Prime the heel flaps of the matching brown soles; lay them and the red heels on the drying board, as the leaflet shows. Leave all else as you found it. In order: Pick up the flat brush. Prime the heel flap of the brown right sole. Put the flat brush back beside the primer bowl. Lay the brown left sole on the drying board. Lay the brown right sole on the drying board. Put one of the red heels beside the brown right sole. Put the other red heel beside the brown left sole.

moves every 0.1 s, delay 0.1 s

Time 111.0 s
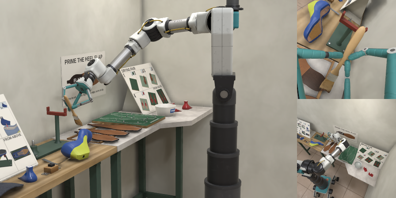C510 R409601764461561431411493544012t500484666i508507665m492507665e510510846

R501505499
R501511499
R501516499500499499500
R500517498
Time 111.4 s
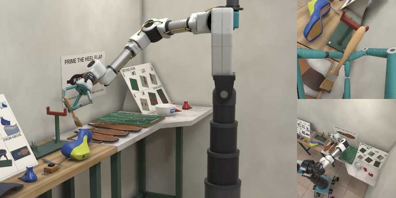C510 R409602764461562431411492544012t500484666i508507665m492507664e509512846

R498516495
R496513491
R494511487
R493508486
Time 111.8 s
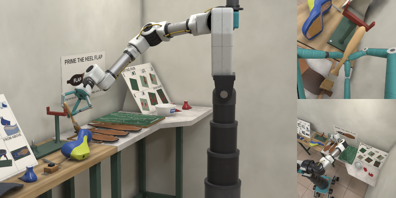C510 R408609762462562431410494543012t500484666i508507665m492507664e508516843

R494507487
R496505490500501501500
R498503494
hold
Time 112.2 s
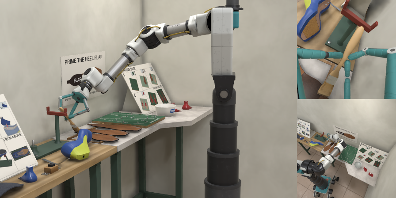C510 R406611759462562431410493543012t500484666i508507665m492507664e506519838

hold
hold
R497499495
R494499491
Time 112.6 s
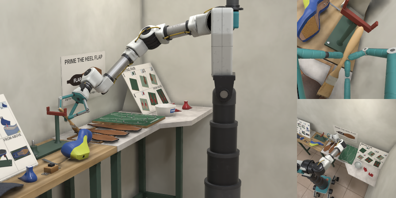C510 R405612758461561431410493544012t500484666i508507665m492507664e506520838

R494499490
R499499496
R511499512
R521497525
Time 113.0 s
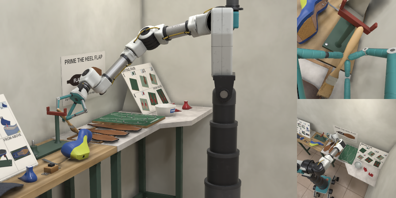C510 R403612756462561431410493544012t500484666i508507665m492507664e505521836

R516492519
R502487501
R489494483
R484504477
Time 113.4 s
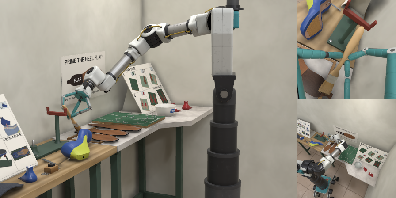C510 R408610762461561431410493544012t500484666i508507665m492507664e508518842

R489509481
R497505492
R511500512
R521498526
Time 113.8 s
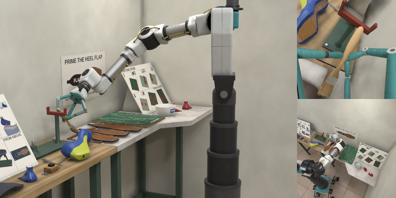C510 R404612756462561431410493544012t500484666i508507665m492507664e505520835

R515492519
R501488502
R486494488
R480504487
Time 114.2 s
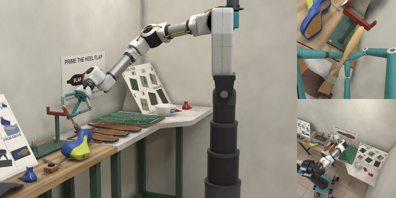C510 R407609762461561431410493544012t500484666i508507665m492507664e508518842

R485508491
R494504498
R510500513
R520498524
